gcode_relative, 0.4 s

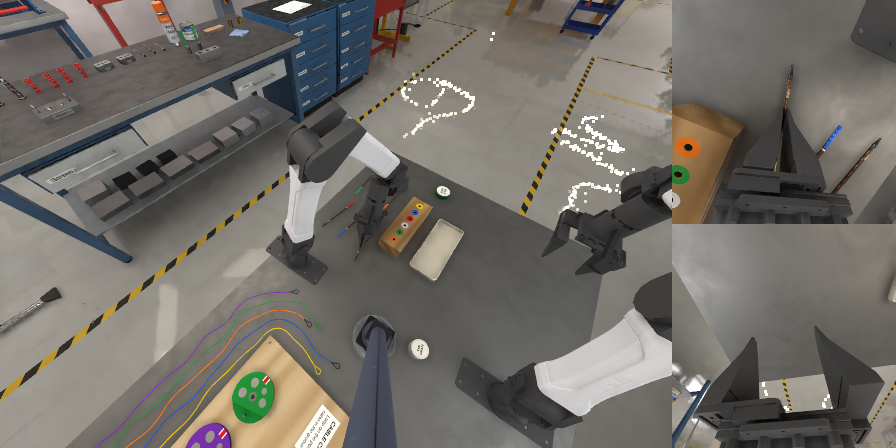R 398 -295 115, -3 4 -100, 4 100 4, 75. L 209 159 19, -39 -10 -92, -19 98 -3, 5. Camera -103 40 632, 45 31 -84, 57 -82 0

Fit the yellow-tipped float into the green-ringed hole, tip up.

T2 G91 G1 X11.1 Y-5.8 Z25.2 A-6.1 B-10.0 C-8.9 S0.0
